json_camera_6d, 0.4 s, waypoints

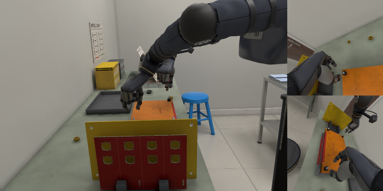R 123 -43 1144, 5 96 29, -45 28 -85, 15, tips 15 26 124, 16 68 126, 6 44 69, -10 41 62, -21 39 57. L -43 45 884, 4 96 29, 93 -14 33, 15, tips 15 -25 125, 15 -69 126, 6 -42 71, -10 -40 64, -21 -38 57. Base. Camera 448, -5 -96 -29
{"right": {"position": [0.123, -0.043, 1.144], "rotation": [0.889, 0.085, -0.450, -0.455, 0.280, -0.846], "gripper": 0.015, "thumb": [0.015, 0.026, 0.124], "index": [0.016, 0.068, 0.126], "middle": [0.006, 0.044, 0.069], "ring": [-0.010, 0.041, 0.062], "little": [-0.021, 0.039, 0.057]}, "left": {"position": [-0.043, 0.045, 0.884], "rotation": [-0.355, -0.254, 0.900, 0.934, -0.142, 0.328], "gripper": 0.015, "thumb": [0.015, -0.025, 0.125], "index": [0.015, -0.069, 0.126], "middle": [0.006, -0.042, 0.071], "ring": [-0.010, -0.040, 0.064], "little": [-0.021, -0.038, 0.057]}, "base": [0.000, 0.000, 0.000]}

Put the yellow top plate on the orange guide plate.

{"right": {"position": [0.123, -0.044, 1.143], "rotation": [0.888, 0.081, -0.452, -0.455, 0.279, -0.845], "gripper": 0.015, "thumb": [0.016, 0.026, 0.124], "index": [0.015, 0.067, 0.126], "middle": [0.006, 0.044, 0.073], "ring": [-0.010, 0.041, 0.065], "little": [-0.021, 0.039, 0.059]}, "left": {"position": [-0.044, 0.044, 0.885], "rotation": [-0.355, -0.252, 0.900, 0.933, -0.146, 0.328], "gripper": 0.015, "thumb": [0.016, -0.025, 0.125], "index": [0.015, -0.067, 0.126], "middle": [0.006, -0.042, 0.073], "ring": [-0.010, -0.040, 0.065], "little": [-0.021, -0.039, 0.058]}, "base": [0.000, 0.000, 0.000]}
